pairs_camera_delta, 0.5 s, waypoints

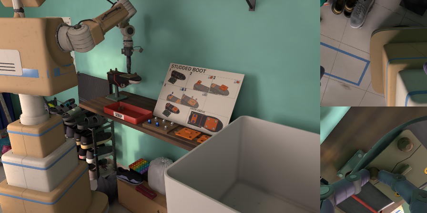R -188 -217 1514, -1 94 35, 3 35 -94, 8, tips 0 -12 145, 0 12 146. L -743 10 1519, 0 94 35, 97 9 -24, 126, tips 0 75 146, 0 -74 147. Base. Camera 1269, 0 -94 -35

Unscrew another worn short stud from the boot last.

R: position x=+0 y=+0 z=-1 rotation rx=+0.5 ry=-62.3 rz=-23.3 grip=-8 thumb thumb_x=+0 thumb_y=+18 thumb_z=-9 index index_x=+0 index_y=-25 index_z=-13 | L: position x=+0 y=+0 z=+0
